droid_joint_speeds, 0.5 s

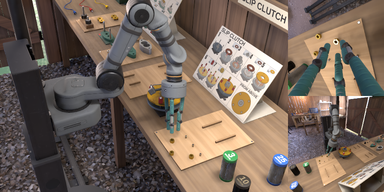R joints 18 -2 18 136 -50 42 -14, 406 -221 60, -16 -34 -93, -37 89 -26, 31. Torso joints 748. Base. Camera -142 -1132 1027, 33 72 -60, 91 -42 -1

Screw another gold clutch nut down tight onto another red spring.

[0.62, -0.08, 0.05, 0.05, 1.39, -0.50, -1.51, 0.76, 0.000, 0.000, 0.000, 0.000]
